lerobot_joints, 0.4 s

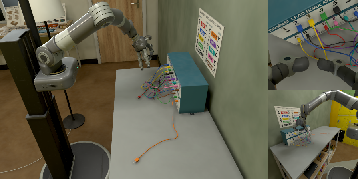R joints 20 56 68 109 98 -70 55, 664 252 236, 58 -2 -82, -41 -87 -27, 13, tips 0 -19 158, 30 125 157, 0 17 160, -30 125 157. Torso joints 890. Base. Camera 477 -1133 893, 3 83 -55, 100 -7 -5
{"j1.pos": 19.9, "j2.pos": 55.6, "j3.pos": 68.3, "j4.pos": 109.5, "j5.pos": 98.2, "j6.pos": -70.4, "j7.pos": 55.1, "grip.pos": 9, "thumb_x.pos": 0.0, "thumb_y.pos": -19.3, "thumb_z.pos": 158.1, "index_x.pos": 30.3, "index_y.pos": 124.7, "index_z.pos": 156.9, "middle_x.pos": 0.0, "middle_y.pos": 17.2, "middle_z.pos": 160.0, "ring_x.pos": -30.3, "ring_y.pos": 125.2, "ring_z.pos": 156.6, "t1.pos": 889.8, "forward.pos": 0.0, "left.pos": 0.0, "turn_left.pos": 0.0}

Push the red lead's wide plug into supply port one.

{"j1.pos": 21.4, "j2.pos": 52.0, "j3.pos": 66.6, "j4.pos": 119.1, "j5.pos": 91.8, "j6.pos": -70.3, "j7.pos": 83.7, "grip.pos": 9, "thumb_x.pos": 0.0, "thumb_y.pos": -19.3, "thumb_z.pos": 158.2, "index_x.pos": 30.3, "index_y.pos": 124.2, "index_z.pos": 157.3, "middle_x.pos": 0.0, "middle_y.pos": 17.6, "middle_z.pos": 160.0, "ring_x.pos": -30.3, "ring_y.pos": 125.3, "ring_z.pos": 156.5, "t1.pos": 889.4, "forward.pos": 0.3, "left.pos": 0.0, "turn_left.pos": 0.0}
